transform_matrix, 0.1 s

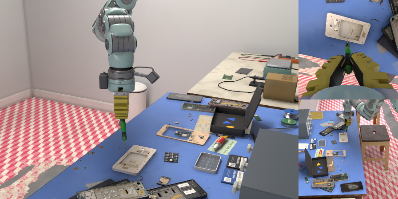R 426 -327 145, 1 0 -100, 42 -91 1, 7. Camera 824 -1044 472, -38 86 -33, 91 41 3
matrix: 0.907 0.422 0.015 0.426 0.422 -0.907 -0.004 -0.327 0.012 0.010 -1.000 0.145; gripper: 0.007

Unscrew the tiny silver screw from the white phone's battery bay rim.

matrix: 0.908 0.419 0.006 0.426 0.420 -0.908 -0.006 -0.326 0.003 0.008 -1.000 0.144; gripper: 0.001
